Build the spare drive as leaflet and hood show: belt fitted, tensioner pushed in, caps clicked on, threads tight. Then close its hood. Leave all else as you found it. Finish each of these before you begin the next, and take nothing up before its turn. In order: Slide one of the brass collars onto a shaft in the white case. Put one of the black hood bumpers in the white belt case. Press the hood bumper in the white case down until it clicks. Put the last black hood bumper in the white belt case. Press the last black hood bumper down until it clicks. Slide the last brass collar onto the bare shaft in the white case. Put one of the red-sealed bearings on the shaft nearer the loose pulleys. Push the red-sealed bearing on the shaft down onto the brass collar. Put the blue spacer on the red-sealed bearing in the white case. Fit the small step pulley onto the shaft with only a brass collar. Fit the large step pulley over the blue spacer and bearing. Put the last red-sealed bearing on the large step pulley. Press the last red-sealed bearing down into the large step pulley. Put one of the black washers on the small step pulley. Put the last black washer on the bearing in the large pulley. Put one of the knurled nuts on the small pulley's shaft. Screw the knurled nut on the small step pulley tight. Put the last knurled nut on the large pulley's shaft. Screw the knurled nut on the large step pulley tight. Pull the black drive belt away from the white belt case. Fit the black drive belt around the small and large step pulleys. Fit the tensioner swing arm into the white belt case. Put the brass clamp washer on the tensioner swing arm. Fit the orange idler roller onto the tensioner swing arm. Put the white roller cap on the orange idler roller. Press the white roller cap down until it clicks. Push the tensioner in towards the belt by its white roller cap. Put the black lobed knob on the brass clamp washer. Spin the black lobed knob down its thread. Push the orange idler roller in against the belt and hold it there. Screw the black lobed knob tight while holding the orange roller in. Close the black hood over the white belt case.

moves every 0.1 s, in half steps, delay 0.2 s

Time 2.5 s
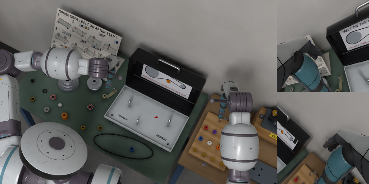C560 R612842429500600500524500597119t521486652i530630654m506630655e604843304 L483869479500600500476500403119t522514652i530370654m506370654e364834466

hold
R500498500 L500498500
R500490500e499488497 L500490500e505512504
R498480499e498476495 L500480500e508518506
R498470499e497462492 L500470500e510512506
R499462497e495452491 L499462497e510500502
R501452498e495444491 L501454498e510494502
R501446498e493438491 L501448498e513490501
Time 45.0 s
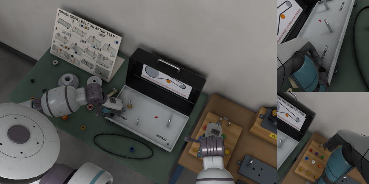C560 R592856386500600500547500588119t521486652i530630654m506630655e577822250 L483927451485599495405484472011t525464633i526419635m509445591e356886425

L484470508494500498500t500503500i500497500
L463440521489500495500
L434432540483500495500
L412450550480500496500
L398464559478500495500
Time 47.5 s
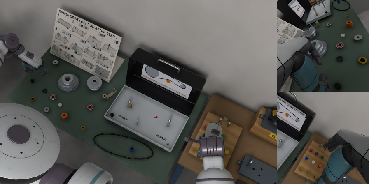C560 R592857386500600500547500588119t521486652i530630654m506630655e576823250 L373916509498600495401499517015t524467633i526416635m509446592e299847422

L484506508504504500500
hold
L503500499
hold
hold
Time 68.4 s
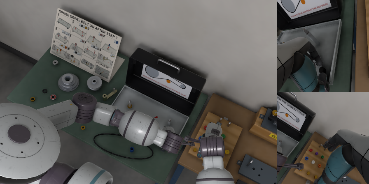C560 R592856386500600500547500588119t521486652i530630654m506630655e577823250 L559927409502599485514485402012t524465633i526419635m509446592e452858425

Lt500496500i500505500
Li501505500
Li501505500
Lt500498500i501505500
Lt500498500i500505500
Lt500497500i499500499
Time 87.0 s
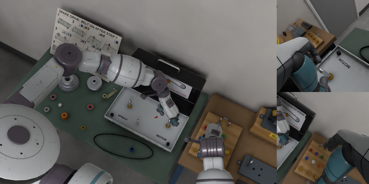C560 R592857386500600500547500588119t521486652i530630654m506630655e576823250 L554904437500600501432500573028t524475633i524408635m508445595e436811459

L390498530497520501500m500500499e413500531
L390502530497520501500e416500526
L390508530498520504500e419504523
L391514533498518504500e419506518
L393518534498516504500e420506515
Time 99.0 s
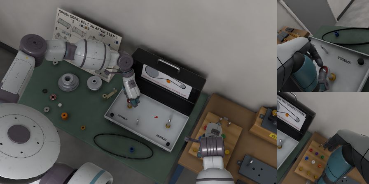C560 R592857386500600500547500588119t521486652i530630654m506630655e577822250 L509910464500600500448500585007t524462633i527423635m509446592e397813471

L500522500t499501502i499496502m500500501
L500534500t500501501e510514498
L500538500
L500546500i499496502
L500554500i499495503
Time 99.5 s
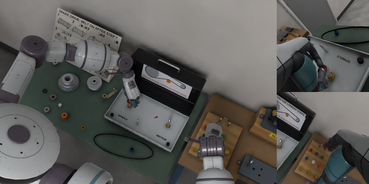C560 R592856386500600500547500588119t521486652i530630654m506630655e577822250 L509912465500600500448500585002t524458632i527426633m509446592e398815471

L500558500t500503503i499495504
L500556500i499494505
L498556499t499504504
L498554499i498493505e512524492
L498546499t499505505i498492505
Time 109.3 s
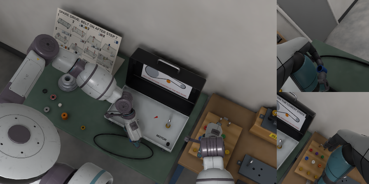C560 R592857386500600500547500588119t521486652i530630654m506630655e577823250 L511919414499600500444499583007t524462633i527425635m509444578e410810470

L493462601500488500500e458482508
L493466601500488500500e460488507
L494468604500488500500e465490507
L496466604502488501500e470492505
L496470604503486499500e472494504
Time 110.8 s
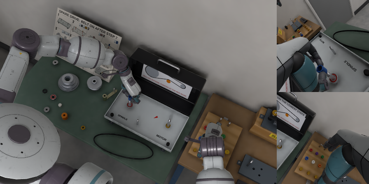C560 R592857386500600500547500588119t521486652i530630654m506630655e577823250 L509904464500600500427500569007t524462633i527425635m509444578e391806473

L502526496
L501534498
L500532500
L500530500
L500532500e508514497
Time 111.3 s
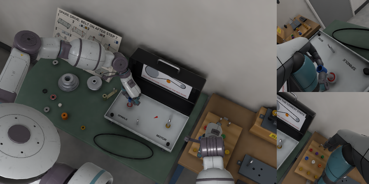C560 R592857386500600500547500588119t521486652i530630654m506630655e577823250 L509908464500600499427500569007t524462633i527425635m509444578e391809473

L500538500
L501544498
L499542497
L501532498t501494498i501506497
L501518498t500498499i500502499
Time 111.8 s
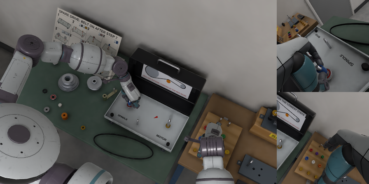C560 R592857386500600500547500588119t521486652i530630654m506630655e577823250 L509918464500600499427500569007t524463633i527426635m509444578e393815472

Lt500500499i500499500
Lt500501500
Li500499500
Lt500501500i500499500
Lt500503500i499497500
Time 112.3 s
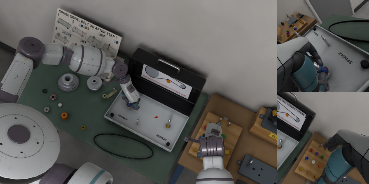C560 R592857386500600500547500588119t521486652i530630654m506630655e577823250 L509921464500600499427500569009t524464633i527424635m509444578e394818471

Lt500507501i499492500m500501504
Lt500508502i499492500m500500507
Lt500504500i499494500m500499508
Lt500499499m500500508
Lt500497499m500500503
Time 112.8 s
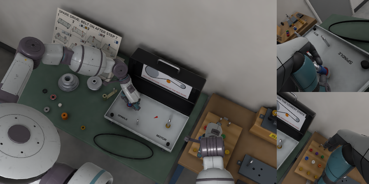C560 R592857386500600500547500588119t521486652i530630654m506630655e577823250 L509921464500600500427500569021t524472634i526416635m509445584e394818471

Lt500497500m500500504
Lm500500505
hold
Lm499501505
Lm500501501
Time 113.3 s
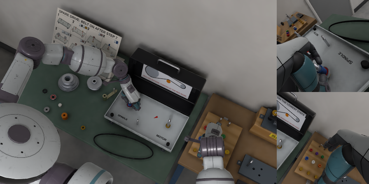C560 R592857386500600500547500588119t521486652i530630654m506630655e577823250 L509921464500600500427500569019t524469633i525415635m509445592e394818471

Lm500500499
L499500502m500500498
hold
L499500502
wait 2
L500490500
L500482500e498482504
L500484500
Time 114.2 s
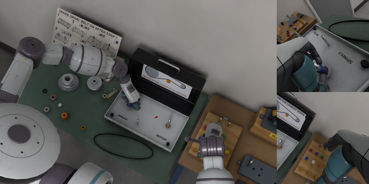C560 R592857386500600500547500588119t521486652i530630654m506630655e577823250 L509921464500600500427500569018t524468633i525415635m508446593e394818471

L500494500
hold
hold
hold
Lt500501501i500498502m500500501
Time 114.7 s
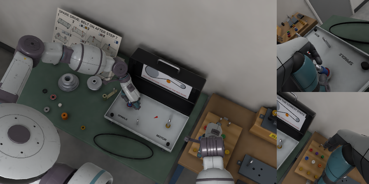C560 R592857386500600500547500588119t521486652i530630654m506630655e577823250 L509919464500600500427500569018t524468633i525415635m508446593e394816472

Lt501508510i500489512m500499514
Lt500524519i501473519m498482542
Lt498537517i505463515m499455555
Lt498535508i506473506m501429543
Lt498522500i507488500m502448519
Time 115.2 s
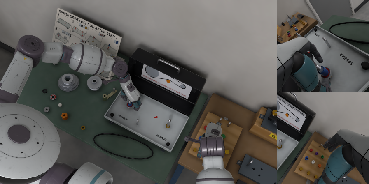C560 R592857386500600500547500588119t521486652i530630654m506630655e577823250 L509919464500600500427500569035t525478644i525401649m508444611e394815472

Lt499509498i505494498m502469502
Li503495499m501488500
hold
hold
L493464506500504500500m500499500
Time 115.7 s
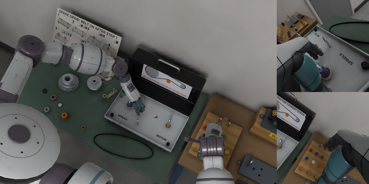C560 R592857386500600500547500588119t521486652i530630654m506630655e577823250 L509919464500600500427500569119t522513652i534370653m509372654e394815472

L484428513502510501500t500493501i500505501m500501499e476458510
L464406530503512499500t500489502i500508501m500505500e459444511
L445414540500512500500m500508500e447452508
L425432556497508501500t499494500i500505500m500506500e435464506
L417450565497506501500i500505500m500505500e432476502
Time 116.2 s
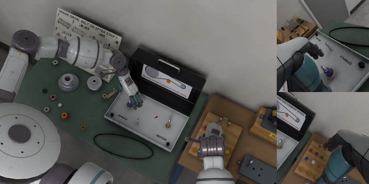C560 R592857386500600500547500588119t521486652i530630654m506630655e577823250 L504905468500600501432499573110t522505653i534377655m509373654e389809473

L409474573499504502500m500505500e431488500
L410492577t500497500m500503500e436498497
L411512578499498502500t500501500m500503500e444506494
L414522577499494502500e449512492
L413526579500490500500e452512491
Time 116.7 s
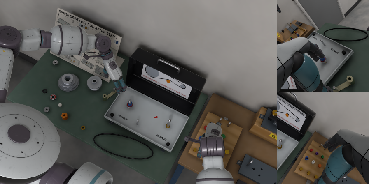C560 R592857386500600500547500588119t521486652i530630654m506630655e577823250 L485896483500600501435500576099t521501653i534382655m509381654e372803474

L416528578500488500500e456514492
L427530567500488500500e466514493
L445532549499490502500
L469520528
hold
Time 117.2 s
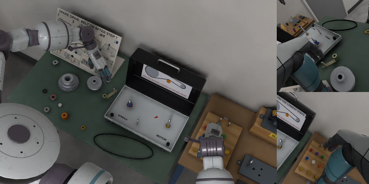C560 R592857386500600500547500588119t521486652i530630654m506630655e577823250 L463904504501600499428501570099t521502653i534382655m509382654e360807472

L500502500502500501500
hold
hold
L494518489
L490538476
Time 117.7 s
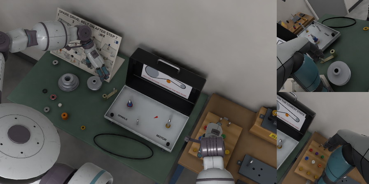C560 R592857386500600500547500588119t521486652i530630654m506630655e577822250 L460905506500600500427500569099t521502653i534382655m509382654e359808471

L486558466
L486560466e487522495
L488552476
L495540487
L500530496
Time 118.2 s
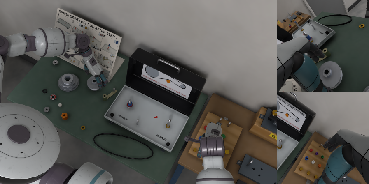C560 R592857386500600500547500588119t521486652i530630654m506630655e577822250 L457917500500600500427500569099t521502653i534382655m509382654e356813470

L499528497
L500518500
hold
L500500500
Lt500497500i500502500m500502500
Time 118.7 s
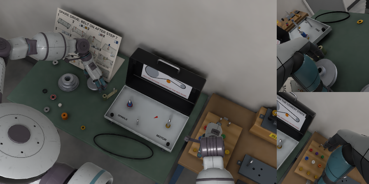C560 R592857386500600500547500588119t521486652i530630654m506630655e577823250 L457923499500600500427500569099t521502653i534382655m509382654e357817469

Lt500494500i500505500m500505500
Lt500494500m500505500
Lt500494500i500505500m500505500
Lt500494500i500505500m500505500
Lt500494500i500505500m500505500
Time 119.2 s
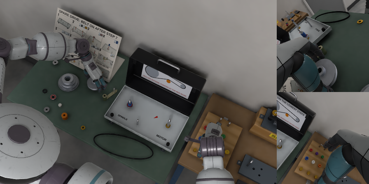C560 R592857386500600500547500588119t521486652i530630654m506630655e577822250 L457923499500600500427500569090t521497653i534387655m509386654e357817469

Lt500499500i500505500m500505500
Lt500501500i500505500m500505500
Li500505500m500505500
Li500505500m500505500
Lt500493501i500502500m500502500
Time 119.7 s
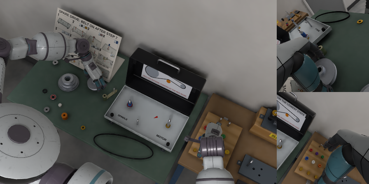C560 R592857386500600500547500588119t521486652i530630654m506630655e577822250 L457923499500600500427500569079t521493653i534395655m509394654e357817469

Lt501478500i499508500m500508499
Lt502465497i499514499m500513497
Lt502462494i499517498m500517496
Li499519498m500519496
hold
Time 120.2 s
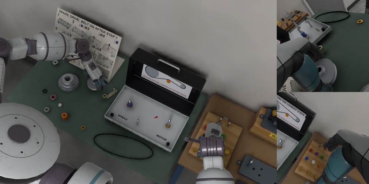C560 R592857386500600500547500588119t521486652i530630654m506630655e577823250 L457923499500600500427500569073t522489654i534397655m509396654e357817469

hold
Li498519498
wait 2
L503482499
L508464497502502501500e498474506
L531440489504508502500e513462510
L557426476503512503500e531458513
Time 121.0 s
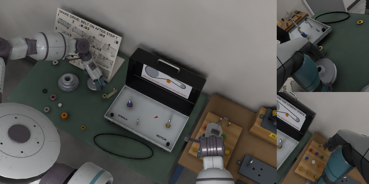C560 R592857386500600500547500588119t521486652i530630654m506630655e577823250 L457922499500600500427500569072t521489653i534397655m509396654e357817469

L584426465503514503500e552462515
L595434459503514503500e565466516
L600444457504514502500e574472514
L601448455504514502500e580474511
L602454453502512501500e583478508
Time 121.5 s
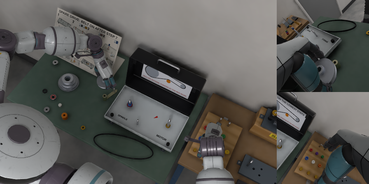C560 R592857386500600500548500588119t521486652i530630654m506630655e577822250 L474905492498600503435496576072t521489653i534397655m509396654e366808473

L603460450502510501500e586482506
L604466448502510501500e589486500
L605470444503510499500e590488496
L603480439501508498500e590496492
L599490433500506500500e587502488
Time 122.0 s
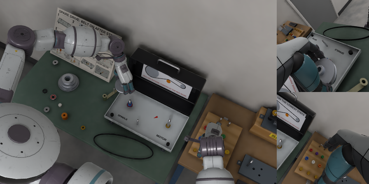C560 R592857386500600500547500588119t521486652i530630654m506630655e577822250 L500895479497600506443494582072t521489653i534397655m509396654e387802474

L596496429498506499500e586506486
L593500426e585508483
L592500425499504497500e582510480
L593494426499502497500e582508475
L594486429497502497500e582506474
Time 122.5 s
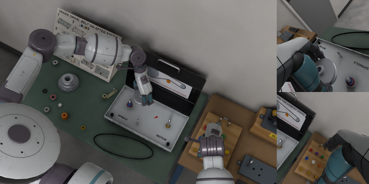C560 R592857386500600499547500588119t521486652i530630654m506630655e577822250 L522894463497600505447494585072t521489653i534397655m509396654e410803471

L595486427495500496500e584506470
L596482429e583506467
L595480433497498497500t503465495e581504462
L583486441496498498500e574508462
L567492452496498498500e559510466
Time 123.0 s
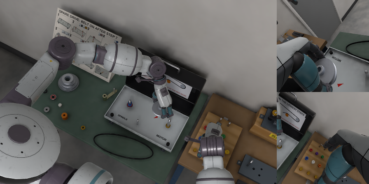C560 R592857386500600500547500588119t521486652i530630654m506630655e577822250 L549891443499600502448497586072t521489653i534397655m509396654e431805463

L539498473497500497500e534508480
L513498490499500497500e511502494
Le497498503
hold
hold
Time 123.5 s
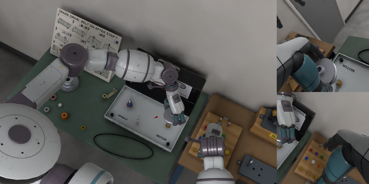C560 R593857386500600500547500588119t521486652i530630654m506630655e577822250 L561890435500600500448500585072t522489653i534397655m509396654e444806456

hold
hold
L502498501
L500496500
L500496500
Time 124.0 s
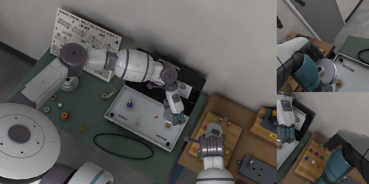C560 R592857386500600500547500588119t521486652i530630654m506630655e577822250 L560890435500600500448500585072t522489653i534397655m509396654e443806456

hold
hold
hold
L498510499
L498524499
L498532499
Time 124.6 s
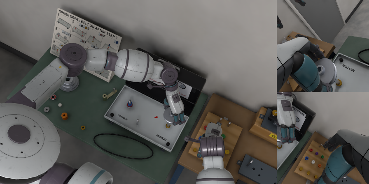C560 R592857386500600500547500588119t521486652i530630654m506630655e577822250 L561890435500600500448500585072t522489653i534397655m509396654e443806456

L500530500
L500528500e506512496
L499528497e507512494
L499522497e504510495
L501516498e504512495
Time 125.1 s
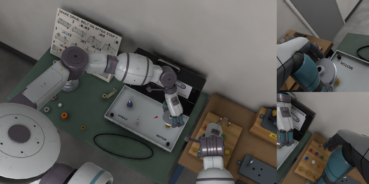C560 R592857386500600500547500588119t521486652i530630654m506630655e577822250 L560898435500600500448500585072t522489653i534397655m509396654e444811455

L501510498e503508499
Le502502501
hold
hold
hold
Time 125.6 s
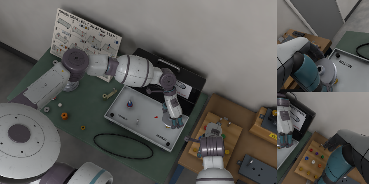C560 R592857386500600500547500588119t521486652i530630654m506630655e577823250 L560902435500600500448500585072t522489653i534397655m509396654e445813454

L501516498
L501536498
L501548498
L501544498
L501538498e509520489
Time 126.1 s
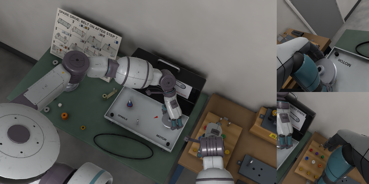C560 R592857386500600500547500588119t521486652i530630654m506630655e577822250 L560905435500600500448500585072t522489653i534398655m509397654e445816453

L501530498e508514490
L501516498e507504494
Le503502497
hold
hold
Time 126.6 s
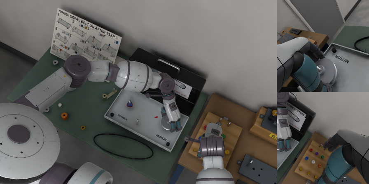C560 R592857386500600500547500588119t521486652i530630654m506630655e577822250 L560913435500600499448501585072t523489653i534398655m509397654e446821451

L502500496t501473497i498514499m500514498
Lt500491500i499505500m500505500
Lt500501500i500499500m500499500
L501500498
Lt500499500i500499500m500499500
Lt500499500i500499500m500499500
Lt500501500i500497500m500497500
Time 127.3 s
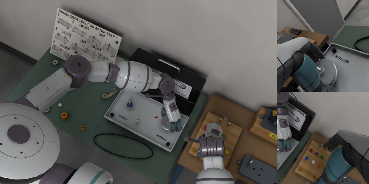C560 R592857386500600500547500588119t521486652i530630654m506630655e577822250 L560914435500600499448501585076t522493653i534397655m509396654e446821451

Lt500504500i500493500m500493500
Lt499507500i500491500m500491500
Lt499507500i500493500
Lt499503500
Lt500499500
Lt500498500
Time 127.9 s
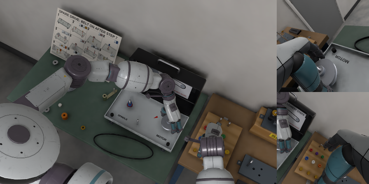C560 R592857386500600500547500588119t521486652i530630654m506630655e577822250 L560914435500600500448500585092t522499653i534387655m509387654e446821451

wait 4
L499502502
hold
hold
hold
L500462500
L495426502t500497500i499501500m500502500e486452524
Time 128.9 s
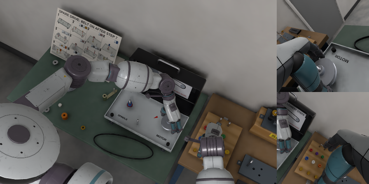C560 R592857386500600500547500588119t521486652i530630654m506630655e577822250 L560914435500600500448500585092t521499653i534386655m509386654e446821451

L474410515500502500500t500494500i499504500m500505500e464438539
L445428529t500494500e442450545
L417454544497502501500t500495500i500504500m500505500e420468551
L404470555497504501500t500496500i500501500m500502500e408476549
L396488559t500485500i500507500m500507499e404488543
